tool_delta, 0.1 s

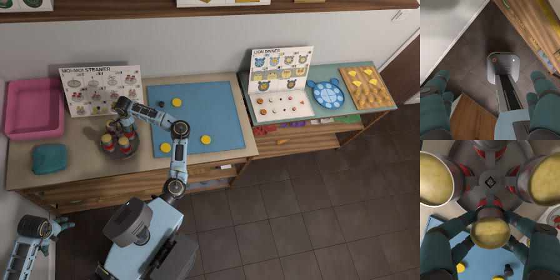R -247 1464 759, 0 100 0, -64 0 77, 35, tips 19 -25 130, 19 26 131, -19 26 131, -19 -24 131. L -426 1259 159, 0 100 0, 56 0 83, 112, tips 19 66 131, 19 -66 131, -19 -66 131, -19 66 131. Base. Camera 1607, 12 89 43, 99 -14 0

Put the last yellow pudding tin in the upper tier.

R500500501500500500504t500497500i500503500m500503500r500497500 L500500500 B500500500
